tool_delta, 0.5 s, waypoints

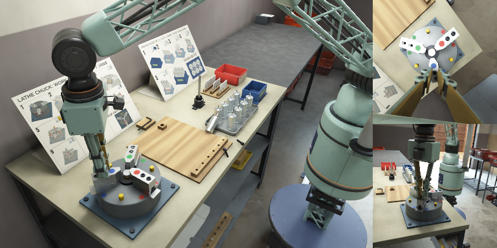R -235 546 545, 0 100 0, 14 0 -99, 18. Base. Camera 701, 0 58 81, 100 -1 0

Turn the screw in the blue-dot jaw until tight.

R500500502500500501482 B500500500
